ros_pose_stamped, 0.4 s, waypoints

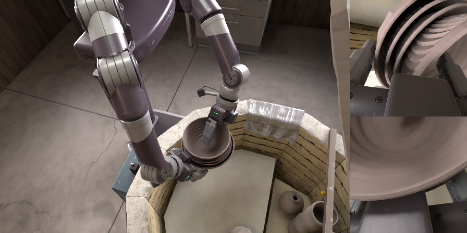R 386 -391 632, 25 56 -79, 88 -46 -5, 94. L 431 -293 684, -16 -46 -88, -29 -83 48, 94. Camera 540 -718 1429, -29 50 -81, 93 36 -11
right_pose: {position: {x: 0.3856, y: -0.3913, z: 0.6316}, orientation: {x: -0.813, y: -0.483, z: -0.266, w: 0.187}}
right_gripper: {position: 0.0940}
left_pose: {position: {x: 0.4310, y: -0.2928, z: 0.6838}, orientation: {x: 0.955, y: -0.161, z: -0.040, w: 0.246}}
left_gripper: {position: 0.0940}

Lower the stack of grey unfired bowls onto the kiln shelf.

right_pose: {position: {x: 0.3870, y: -0.3883, z: 0.5909}, orientation: {x: -0.812, y: -0.481, z: -0.270, w: 0.190}}
left_pose: {position: {x: 0.4295, y: -0.2972, z: 0.6442}, orientation: {x: 0.952, y: -0.162, z: -0.042, w: 0.255}}
